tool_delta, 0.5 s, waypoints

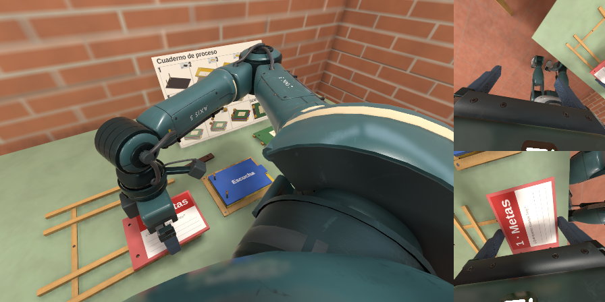R -128 378 194, 0 100 0, 52 0 -85, 109. L -390 143 -149, 0 100 0, 59 0 81, 110. Base. Head -54 43. Camera 465, 0 68 73, 100 0 0

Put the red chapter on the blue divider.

R681460505500501502494 L500500500 B500500500
